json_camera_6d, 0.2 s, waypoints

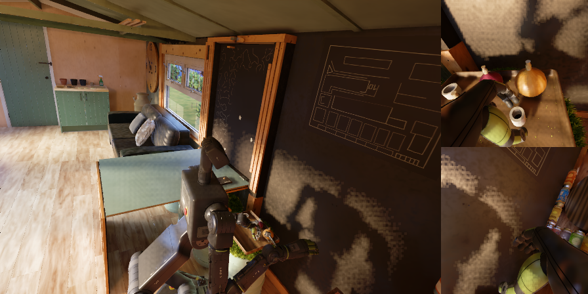R 424 513 1105, 63 54 56, 74 -64 -22, 70, tips 15 4 124, 21 89 125, 4 90 125, -12 90 122, -28 92 108. L 263 638 1597, 28 95 16, -55 29 -78, 46, tips 15 -17 124, 24 -77 125, 6 -77 125, -10 -40 66, -21 -39 60. Base. Camera 1761, 11 -92 -37
{"right": {"position": [0.424, 0.513, 1.105], "rotation": [-0.238, -0.553, 0.799, 0.739, -0.637, -0.220], "gripper": 0.070, "thumb": [0.015, 0.004, 0.124], "index": [0.021, 0.089, 0.125], "middle": [0.004, 0.090, 0.125], "ring": [-0.012, 0.090, 0.122], "little": [-0.028, 0.092, 0.108]}, "left": {"position": [0.263, 0.638, 1.597], "rotation": [0.790, -0.128, -0.599, -0.547, 0.294, -0.784], "gripper": 0.046, "thumb": [0.015, -0.017, 0.124], "index": [0.024, -0.077, 0.125], "middle": [0.006, -0.077, 0.125], "ring": [-0.010, -0.040, 0.066], "little": [-0.021, -0.039, 0.060]}, "base": [0.000, 0.000, 0.000]}

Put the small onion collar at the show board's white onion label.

{"right": {"position": [0.424, 0.514, 1.105], "rotation": [-0.238, -0.553, 0.799, 0.739, -0.637, -0.220], "gripper": 0.070, "thumb": [0.015, 0.004, 0.124], "index": [0.021, 0.090, 0.125], "middle": [0.004, 0.089, 0.126], "ring": [-0.012, 0.090, 0.122], "little": [-0.028, 0.091, 0.109]}, "left": {"position": [0.264, 0.640, 1.597], "rotation": [0.790, -0.128, -0.599, -0.547, 0.293, -0.784], "gripper": 0.046, "thumb": [0.015, -0.017, 0.124], "index": [0.023, -0.077, 0.125], "middle": [0.006, -0.077, 0.125], "ring": [-0.010, -0.040, 0.066], "little": [-0.021, -0.039, 0.060]}, "base": [0.000, 0.000, 0.000]}
